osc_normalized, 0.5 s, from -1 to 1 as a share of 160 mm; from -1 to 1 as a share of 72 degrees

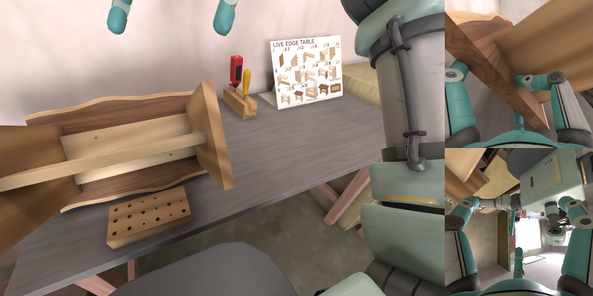R 323 -43 1295, -53 45 -72, -84 -38 39, 135, tips 0 -76 147, 65 38 146, -65 38 147. L 546 223 996, 0 -100 1, -85 1 53, 79, tips 0 0 130, 60 -40 146, -61 -37 146. Base. Head -22 41. Camera 104 -31 1292, 70 -29 -65, -38 -93 0

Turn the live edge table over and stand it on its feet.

[0.108, -0.095, -0.003, -0.129, 0.310, -0.341, -0.90, 0.000, 0.000, 0.000, 0.000, 0.000, 0.000, 0.000, 0.000, 0.000, 0.000, 0.000, 0.000, 0.000, 0.000, 0.000, -0.11, 0.000, 0.000, 0.000, 0.000, 0.000, 0.000, 0.000, 0.000, 0.000, 0.000, 0.000, 0.000, 0.000, 0.000]
